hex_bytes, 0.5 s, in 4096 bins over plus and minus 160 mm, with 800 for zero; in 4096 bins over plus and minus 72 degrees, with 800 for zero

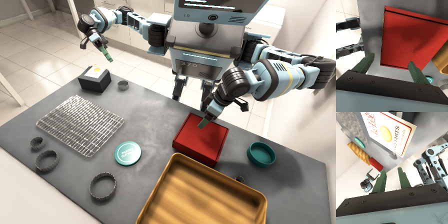R -280 505 807, 59 59 -56, -4 71 70, 32. L 186 524 442, -21 97 12, -51 0 -86, 93. Base. Camera 628, 4 75 66, 100 -6 0

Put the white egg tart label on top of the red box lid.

A2DA7363E8FD7AE8AEB58800800800800800800269800800800
